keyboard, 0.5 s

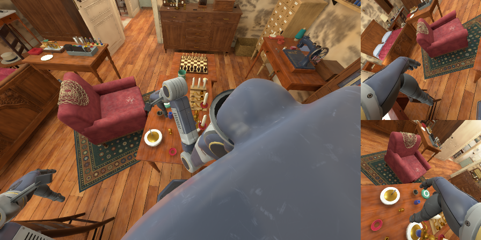R -106 493 381, 0 100 0, -69 0 72, 89, tips 15 -6 124, 23 96 126, 6 100 125, -10 40 67, -21 39 60. L -444 486 35, 0 100 0, 71 0 -71, 96, tips 15 12 123, 21 -106 124, 4 -106 125, -13 -107 122, -28 -104 102. Base. Head -45 57. Camera 872, 0 84 54, 100 0 0

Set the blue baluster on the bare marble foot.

R> a17 f64 w54 e13 x34 thumb 0 13 0 index 1 -10 0 middle 0 -14 0
